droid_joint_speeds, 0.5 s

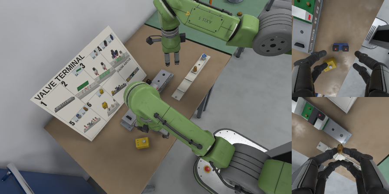R joints -18 -5 85 29 124 142 -164, 515 -54 138, 0 0 -100, 60 -80 0, 9, tips 18 -13 146, 18 12 146, -18 6 146, -18 -5 146. L joints 4 -32 70 79 108 162 123, 413 222 84, 0 0 -100, -95 -32 0, 71, tips 19 44 146, 18 -43 147, -18 -42 146, -18 43 147. Torso joints 743. Base. Camera 228 330 699, 42 -28 -86, -77 -61 -18

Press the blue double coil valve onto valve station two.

[0.00, 0.00, 0.02, -0.01, -0.01, 0.02, -0.01, 1.00, 0.000, 0.000, 0.000, 0.000, 0.000, 0.000, 0.000, 0.000, 0.000, 0.000, 0.000, 0.000, -0.03, 0.04, -0.22, 0.00, 0.38, -0.45, 0.42, 0.44, 0.000, 0.000, 0.000, 0.000, 0.000, 0.000, 0.000, 0.000, 0.000, 0.000, 0.000, 0.000, -0.006, 0.000, 0.000, 0.000]
